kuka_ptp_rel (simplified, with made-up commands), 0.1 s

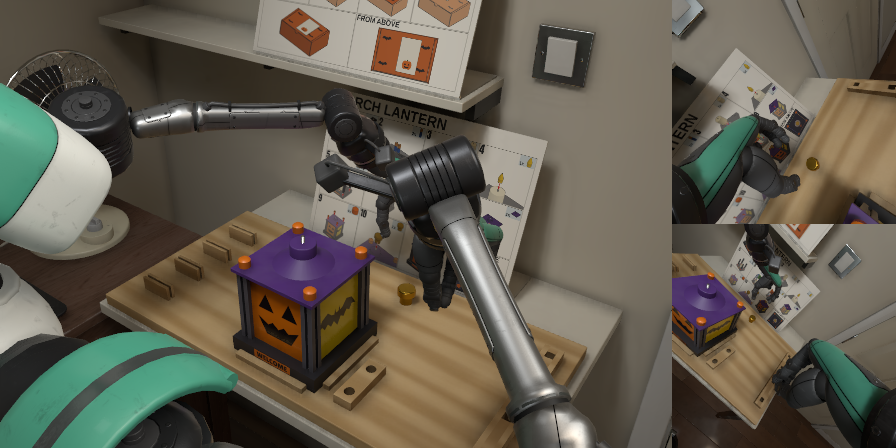R joints 98 83 -60 131 -92 83 -142, 413 -252 1115, 0 1 -100, 98 19 0, 0, tips 15 40 123, 24 48 125, 6 48 124, -10 42 61, -21 40 54. L joints 110 4 -106 50 99 -51 17, 672 -60 1008, -1 0 -100, -86 51 1, 51, tips 14 -14 125, 24 -80 126, 6 -80 126, -10 -41 66, -22 -39 59. Torso joints 242. Base. Camera -119 -508 1556, 69 51 -52, 59 -81 0

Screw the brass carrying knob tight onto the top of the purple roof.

L: PTP_REL {A1 -1.84, A2 -0.93, A3 -1.74, A4 -1.36, A5 0.52, A6 2.16, A7 -0.54}
